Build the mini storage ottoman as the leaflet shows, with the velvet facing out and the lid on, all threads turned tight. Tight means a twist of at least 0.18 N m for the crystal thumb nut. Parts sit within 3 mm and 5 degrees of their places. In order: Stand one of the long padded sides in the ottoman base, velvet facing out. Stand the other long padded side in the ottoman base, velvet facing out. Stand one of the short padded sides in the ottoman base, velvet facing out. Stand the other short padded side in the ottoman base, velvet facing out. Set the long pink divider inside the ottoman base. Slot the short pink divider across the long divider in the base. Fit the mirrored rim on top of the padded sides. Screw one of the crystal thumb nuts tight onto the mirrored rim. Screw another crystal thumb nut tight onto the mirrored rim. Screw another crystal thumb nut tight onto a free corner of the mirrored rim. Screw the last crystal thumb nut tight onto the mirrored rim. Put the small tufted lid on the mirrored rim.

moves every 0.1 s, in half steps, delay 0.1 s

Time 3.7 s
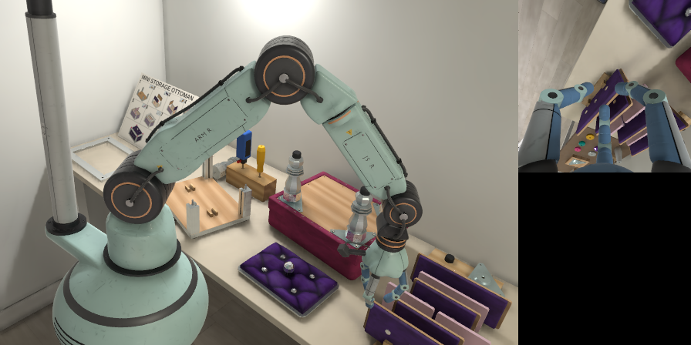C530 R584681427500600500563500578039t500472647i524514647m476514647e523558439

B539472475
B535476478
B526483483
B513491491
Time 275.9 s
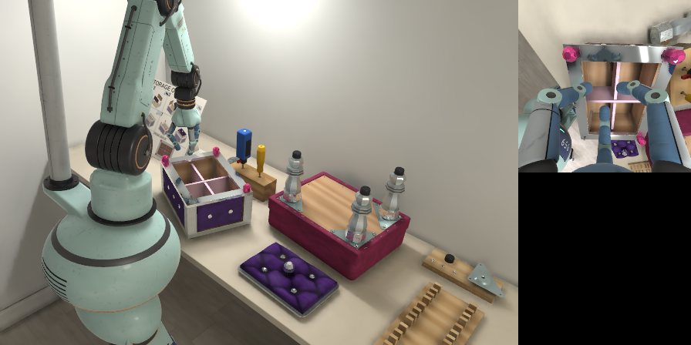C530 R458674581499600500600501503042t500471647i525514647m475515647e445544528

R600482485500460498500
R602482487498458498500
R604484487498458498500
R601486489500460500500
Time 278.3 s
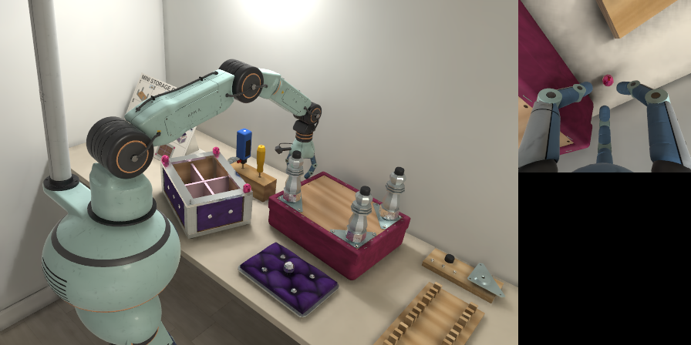C530 R552707593500600500523500597042t500471647i525515647m475515647e495602543

R500506500
hold
hold
R502518504
R505536508
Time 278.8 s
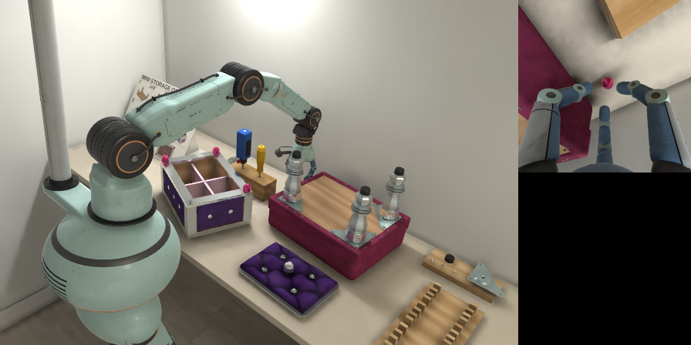C530 R552708593500600500523500597042t500471647i525515647m475515647e496604543

R505550510500500498500
R505552508
R504546504
R502536502
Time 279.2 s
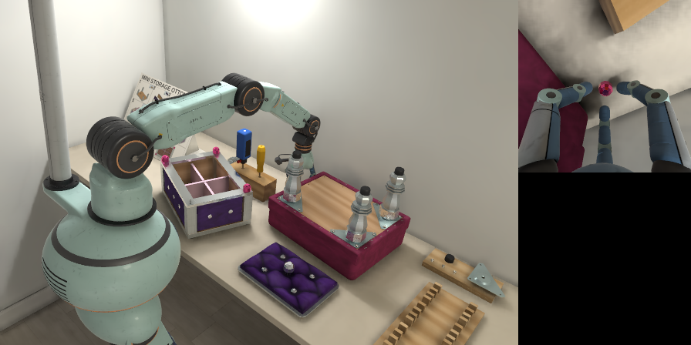C530 R553718595500600500523500597042t500471647i525515647m475515647e497614544

R500518500
hold
hold
R500500500
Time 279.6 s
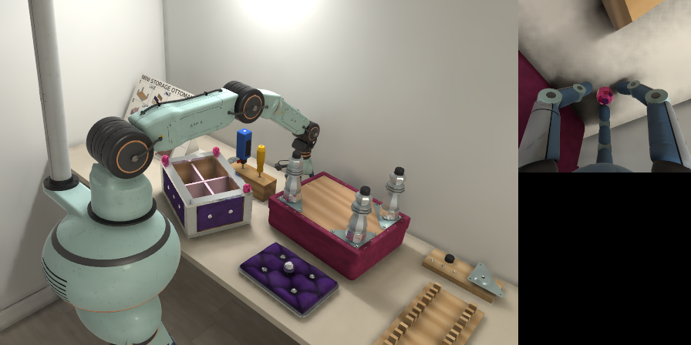C530 R554722595500600500523500597042t500471647i525515647m475515647e497616544

Rt500506500i495497500m506496500
Rt500512500i490494500m511493500
Rt500512500i490494500m511494499
Rt500503499i497498499m505498498
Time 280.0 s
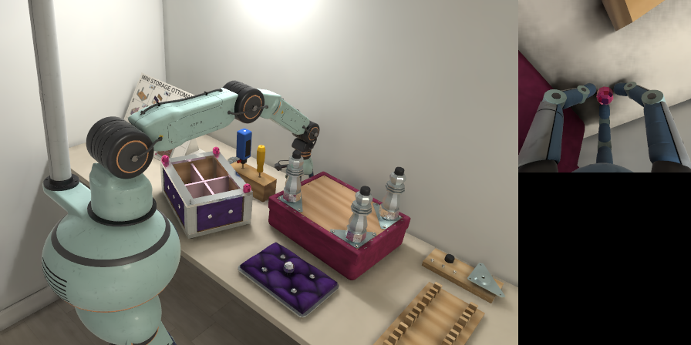C530 R554722595500600500523500597023t500481647i518510647m483510647e497616544

Rt500506497i492495496m510495495
Rt500511494i486492492m515491492
Rt500513494i483491491m516490491
Rm515491492
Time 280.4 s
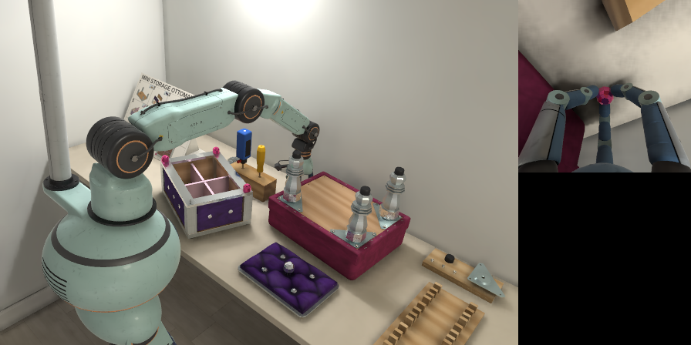C530 R554722595500600500523500597020t500482646i516509646m485509646e497616544

Ri485491492
hold
hold
R500476500
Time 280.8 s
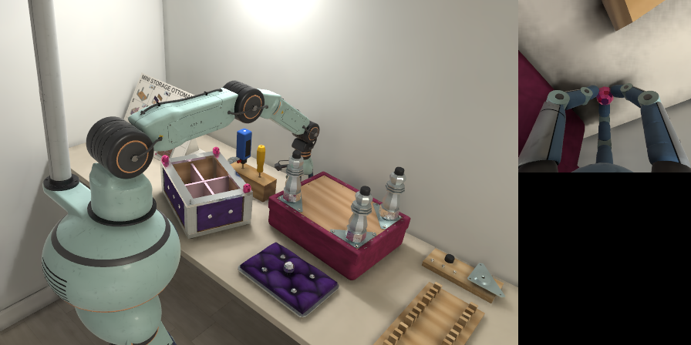C530 R554722595500600500523500597020t500482646i516509646m485508646e497616544

R500448500
R500416500
R500394500
R500384500
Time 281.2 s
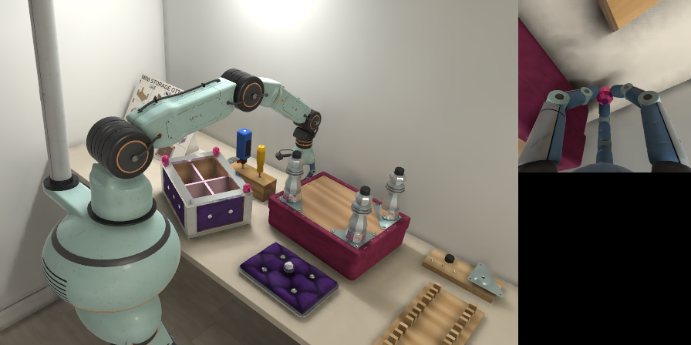C530 R554705595501600500523499597020t500482646i516509646m485508646e495602543

R498384500
R494392497498496502500
R489410493498492502500
R477440486500480500500
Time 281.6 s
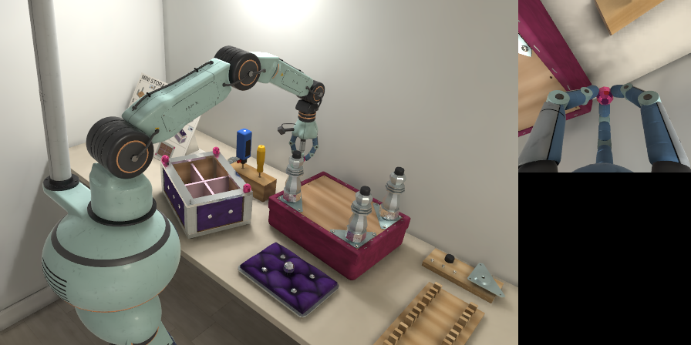C530 R552682594500600500520500598020t500482646i516509646m485508646e492588540

R466460479500468500500
R452476472498456500500
R443486467498448500500
R437490462500444502500
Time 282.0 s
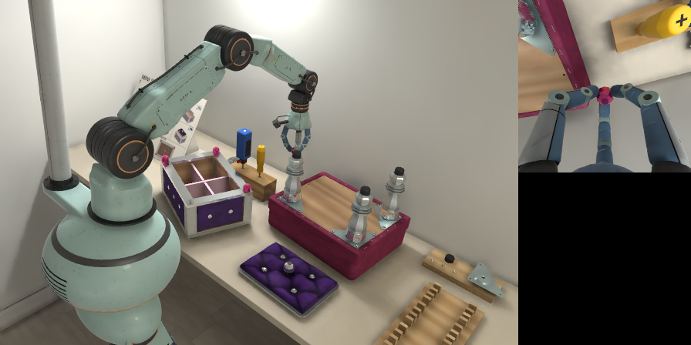C530 R542676589501600500488500599020t500482646i516509646m485508646e485573536

R435492460500442502500
R435494460498440502500
R433494460498438500500
R435496460498440500500
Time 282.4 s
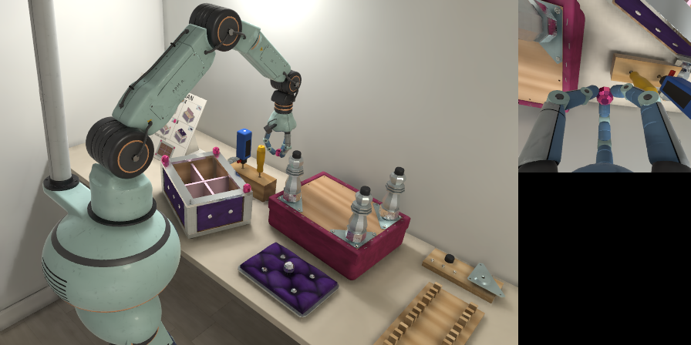C530 R528674580501600500445500584020t500482646i516509646m485508646e477560530

R433500458498440502500
R433502460498438502500
R433502462500440500500
R433504460500440500500
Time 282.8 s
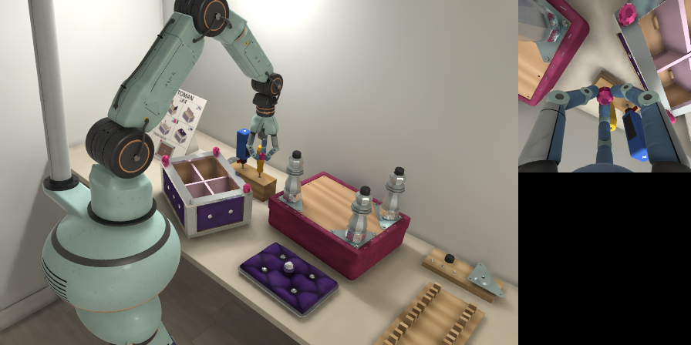C530 R513674571501600500414501550020t500482646i516509646m485508646e469551525

R433504458498438502500i486490492m514491493
R435504460498440502500
R435506460498440502500
R433506460498438500500
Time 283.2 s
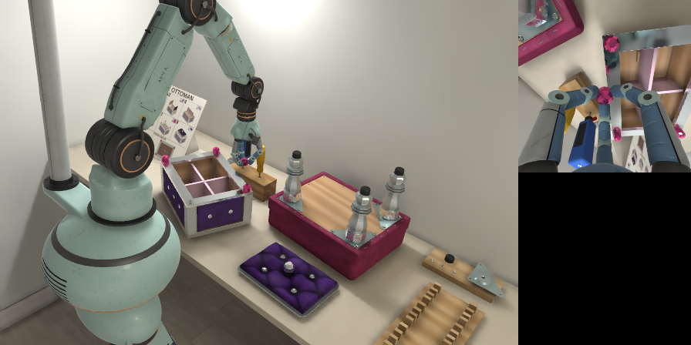C530 R498675562501600500400501506020t500482646i516509646m485508646e462545520

R433506460500440500500
R433504460500440502500
R435504462498440502500
R441506465498446500500
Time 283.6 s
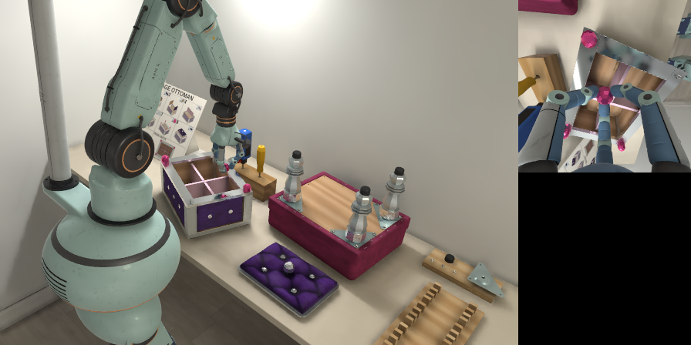C530 R483676554501600500408501460020t500482646i516509646m485508646e455540516

R447506467500452500500
R460502474500462502500
R475502484500476502500
R489502493500488502500
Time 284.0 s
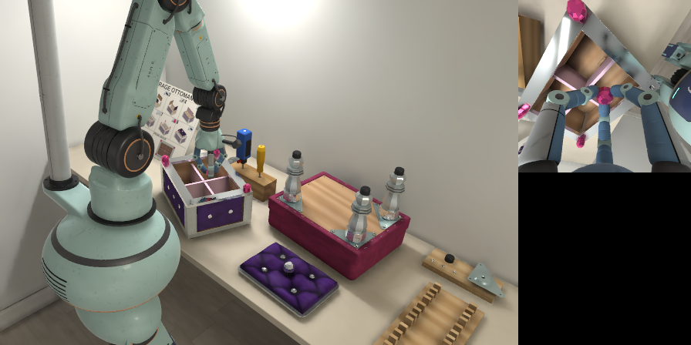C530 R474677548501600500423501436020t500482646i516509646m485508646e451538513

R496500500
hold
R500500500
B499500500
B490498500
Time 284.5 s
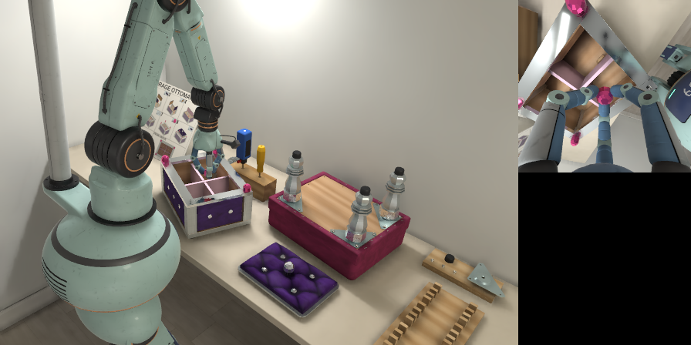C530 R474677548500600500424500435020t500482646i516509646m485508646e451538513

B476495500
B461493499
B454492499
B456492499
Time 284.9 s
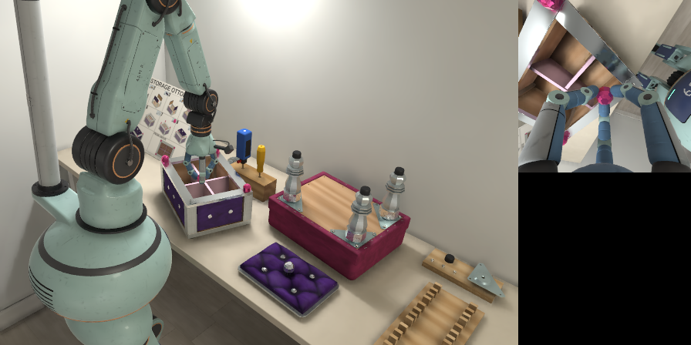C530 R466677535500600500424500435020t500482646i516509646m485508646e443538500

B465493499
B482496500
hold
R503504506498500500500
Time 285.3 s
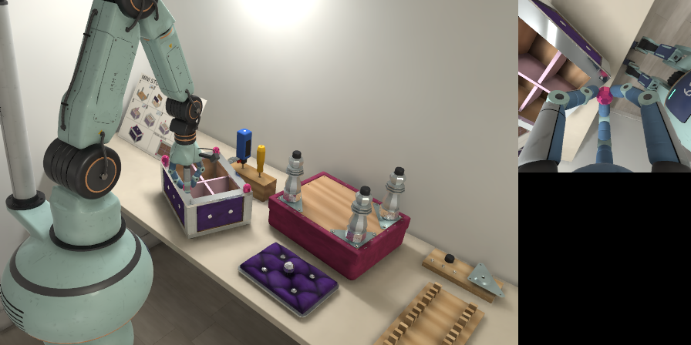C530 R461677526501600501424501435020t500482646i516509646m485508646e438538491

R502502504
R498500498
Rm513490492
hold
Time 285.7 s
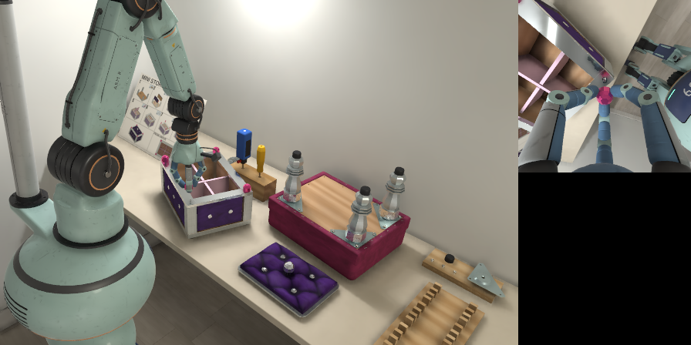C530 R461677526501600500424500435020t500482646i516509646m485508646e438538492

hold
R504514500
R506528501500500502500
R508528501
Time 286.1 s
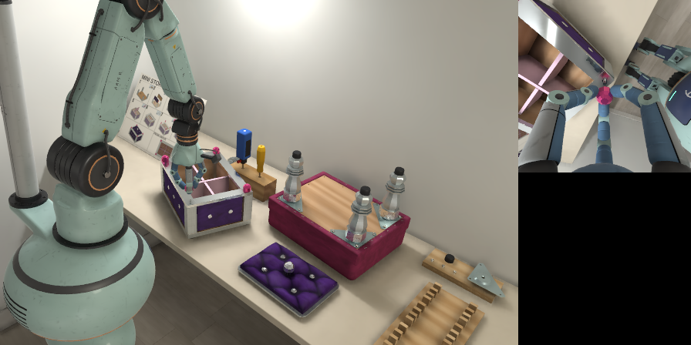C530 R462680527500600500424500435020t500482646i516509646m485507646e440540494

R508524501
R504514500
hold
R500498500500500500500
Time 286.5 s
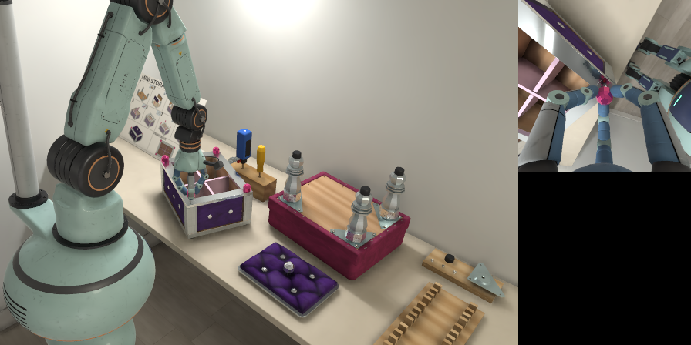C530 R463684527500600500424500435020t500482646i516509646m485507646e443542497

hold
R500500500
R500504500t500513494i487489492m514492492
R500506498498500502500
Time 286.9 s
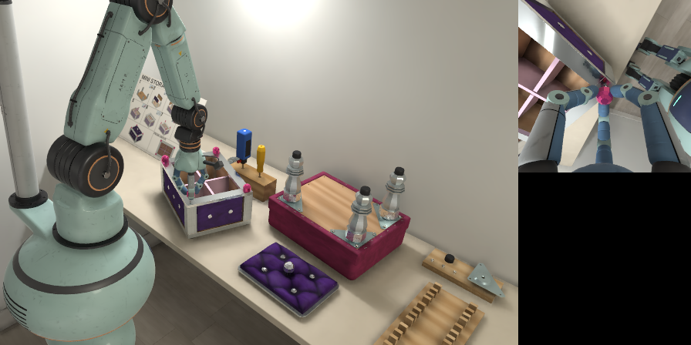C530 R463684527500600500424499435020t500482646i516509646m485507646e443542497

R500508498
R500508500
R500508500
R500508500
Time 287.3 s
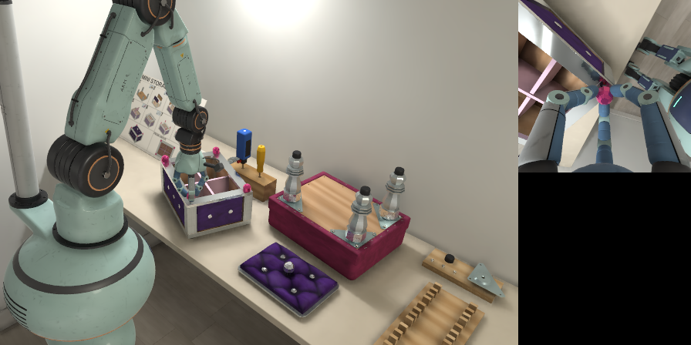C530 R463686526499600499424498435020t500482646i516508646m485508646e444543499

R500506500
R500506500
R498508500
R498508500
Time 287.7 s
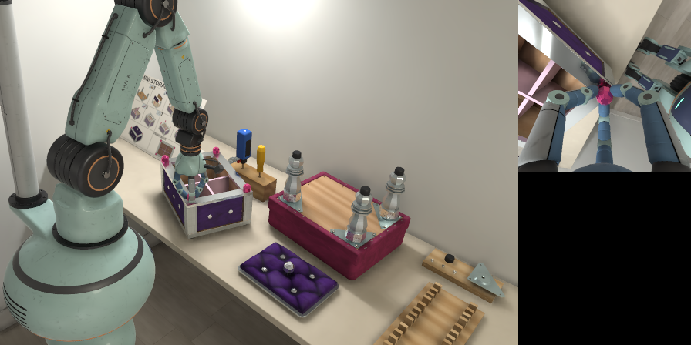C530 R463687526499600499424498435019t500482646i517508646m486508646e445544500

R500500500
Ri485490492m511492494
hold
hold
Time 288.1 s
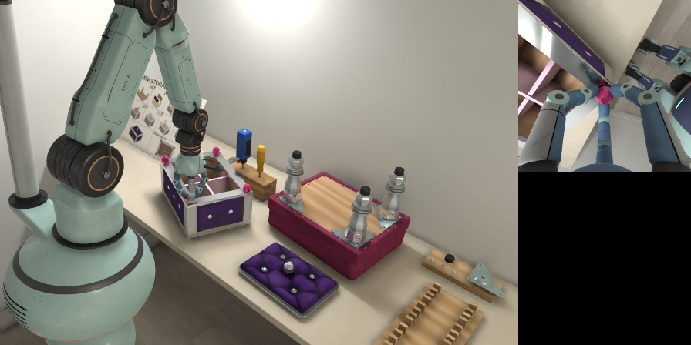C530 R463687526499600499424498435020t500481646i517508646m485508646e445544500

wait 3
R500502500
R500506500
R498508500
R500500500
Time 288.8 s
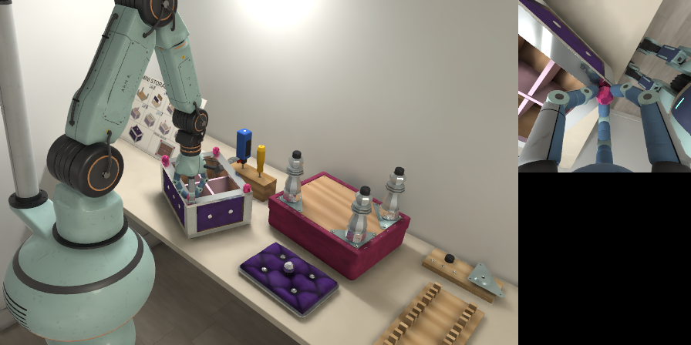C530 R463687526499600499424498435019t500481646i517508646m485507645e445544500

hold
hold
hold
hold
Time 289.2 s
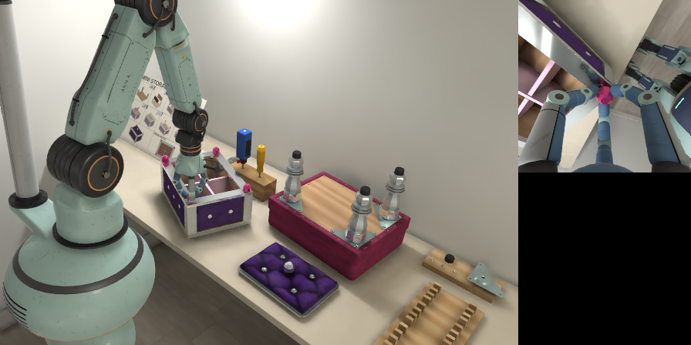C530 R463687526499600499424498435020t500481646i517508646m485507646e445544500

hold
R500502500500508500500
R500502500500546498500
R500502500500586498500
R500502500500604500500
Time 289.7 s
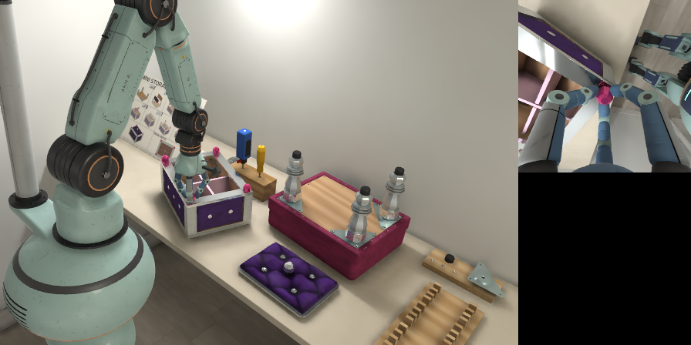C530 R463687526499600499407499464020t500481646i517508646m485508646e445544499

R500502500498608500500
R500502502498608498500
R500502502498610498500
R500502500500610498500
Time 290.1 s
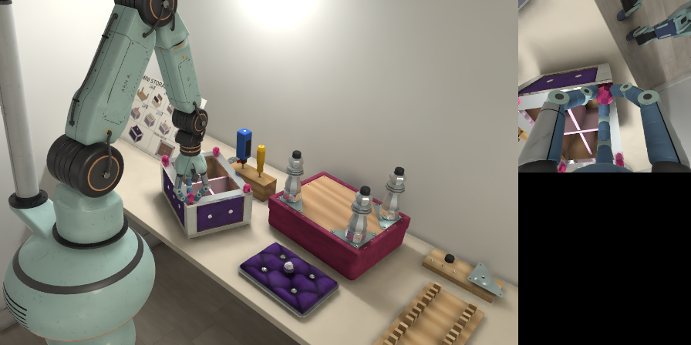C530 R463687526499600499410500543020t500481646i517508646m485508646e445544500

R502500500500610498500
R500500500500608500500
R500500500500608500500
R500500500498608500500
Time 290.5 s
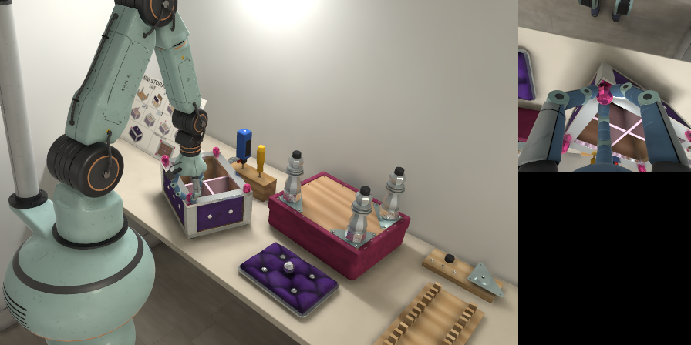C530 R463687526499600499472501596020t500481646i516508646m485507646e445544500

R500500500498606500500
R500500500498608498500
R500500500498606498500
R500500500500610498500
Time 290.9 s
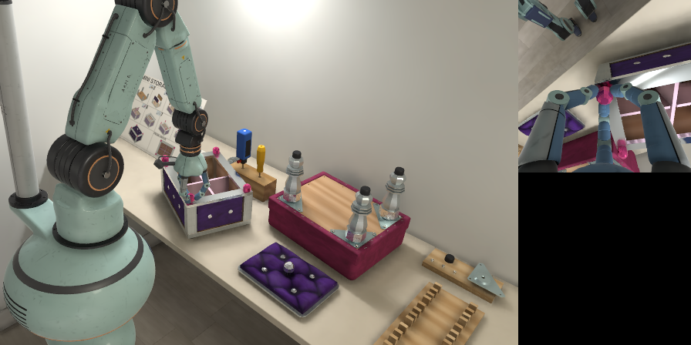C530 R463687526499600498550502586020t500481646i516508646m485507646e445544500

R500500500500610498500
R500500500500606500500
R500500500500608500500
R500500500498610498500
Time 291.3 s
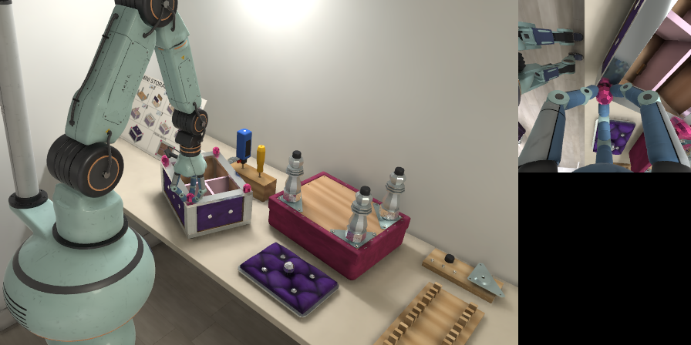C530 R463687526499600499598501522020t500481646i516508646m485507646e445544500

R500500502498610498500
R500500502500608498500
R502500500500606498500
R502500500500606498500
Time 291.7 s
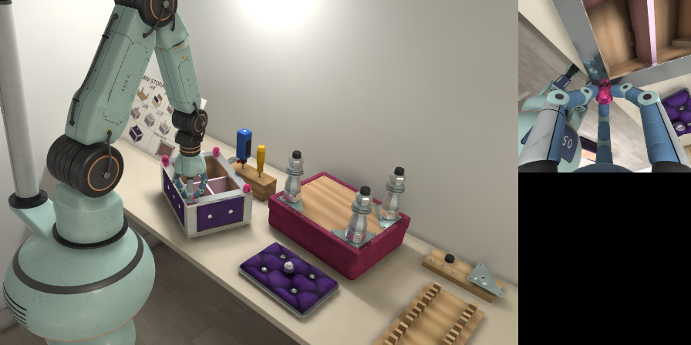C530 R463687526499600499582500443020t500481646i516508646m484507646e445544500

R500500502500610500500
R500500502500608500500
R502500500498608498500
R502500500498608498500t501514493m512492494
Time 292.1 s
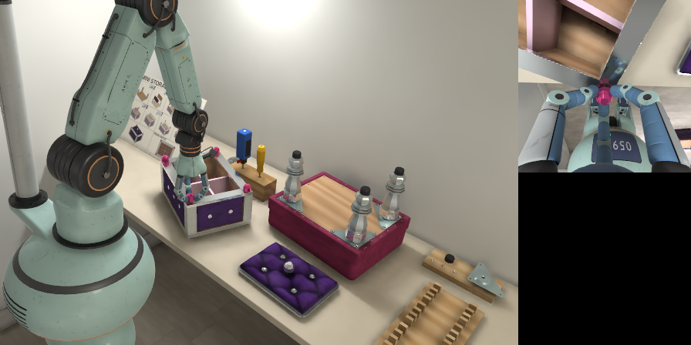C530 R463687526499600499513499401020t500481646i516509646m484507646e445544500

R500500502500600498500
R502500502500564498500
R502500500500522500500
hold
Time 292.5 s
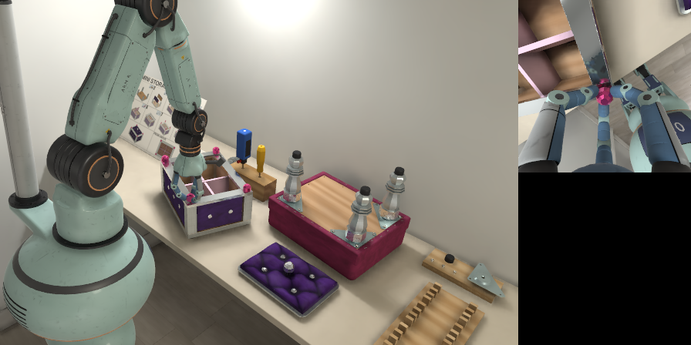C530 R463687526499600499466499406020t500482646i515509646m484508646e445544500

hold
R500500502500496500500t501511495i490491494m510494495
R500500502500488500500t500504499i496497499m503498499
R502500500500450500500t500499500i501500500m499500500
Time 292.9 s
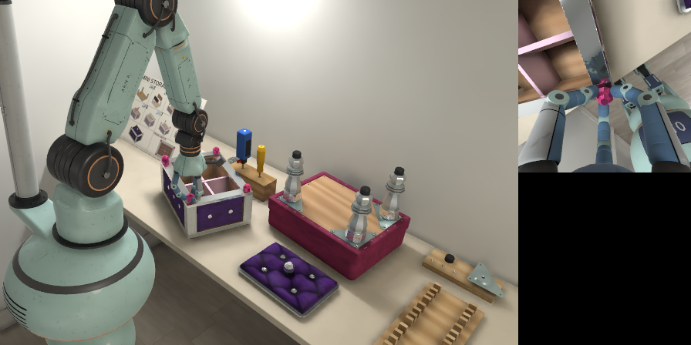C530 R463687526499600499469499405021t500481646i516509646m484508646e445544500

R502500500500410500500t500497500i503501500m497501500
R500502500500394500500t500495500i504502500m496502500
R500502500500392502500i503502500
R500500500502392502500t500498500
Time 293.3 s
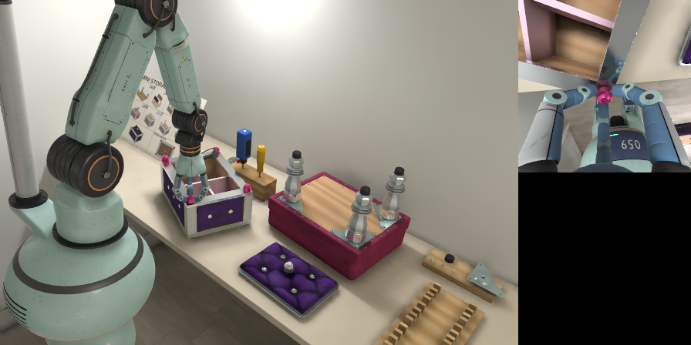C530 R463687527499600498542499409029t500477646i519511646m479510647e445544500

R500500498502394502500t500499500i502501500m498502500
R500500498500392502500t500499500m499502500
R500500500500392502500i502501500m499502500
R500500502502392502500t500499500
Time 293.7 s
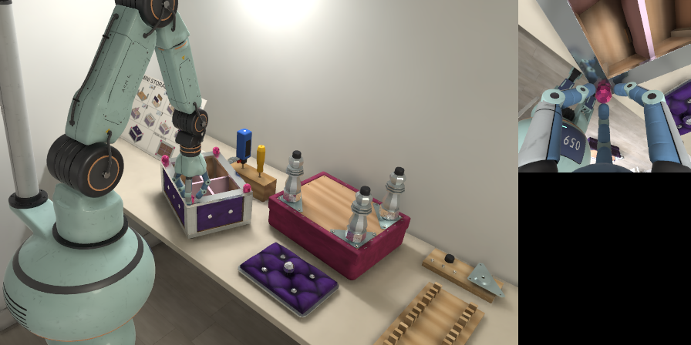C530 R463687526499600498595500468033t500476646i521512646m478512647e445544500

R500500500502392502500
R500500500502392500500
R500500500502392500500
R500500500500390502500
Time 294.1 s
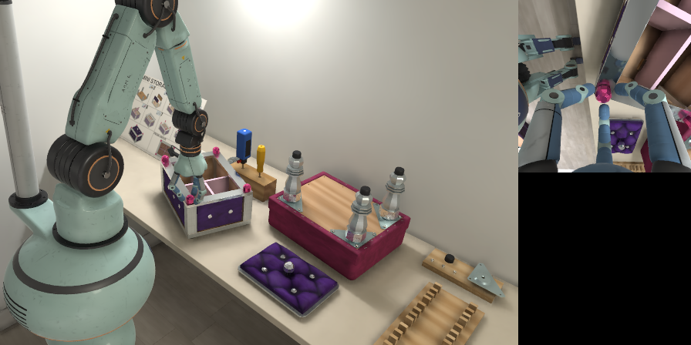C530 R463687527499600499588501548034t500475646i522513646m478512647e445544500

R500500500500390502500
R500500500500392500500
R500500500502392500500
R500500500502392502500
